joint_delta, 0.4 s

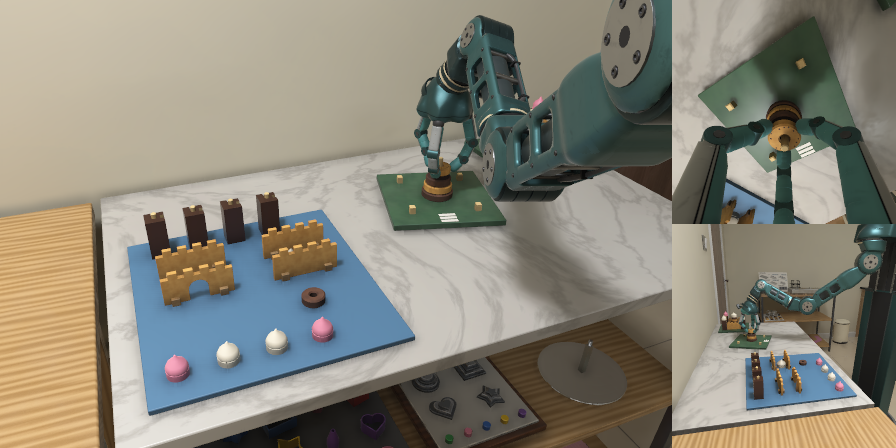R joints 36 46 72 21 -84 149, 566 -307 78, -1 0 -100, -100 2 1, 34, tips 0 -24 152, 22 12 152, -23 13 153. Torso joints 550. Base. Camera -66 398 514, 69 -51 -52, -60 -80 0

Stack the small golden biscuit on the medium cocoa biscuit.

R500495493501512495485t500508497i489494495m511493494 B500500500
